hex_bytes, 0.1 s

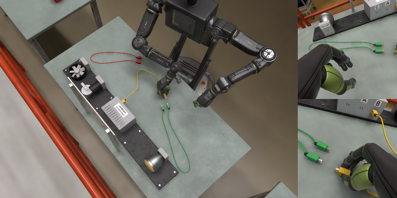R 44 1769 820, 11 94 -31, -95 1 -32, 9, tips 15 35 124, 24 58 125, 6 59 125, -10 40 60, -21 40 55. L 245 1628 711, -23 95 22, 68 -1 73, 25, tips 15 -27 124, 23 -67 125, 6 -66 125, -10 -40 66, -21 -39 60. Base. Camera 1787, -3 91 41, 100 3 0

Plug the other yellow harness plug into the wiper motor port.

800800800800800800FFF7F379982080E83A8138028348158017FF817800800800800800800800800800BEB800800800800800800800800800800800800800800800800800800
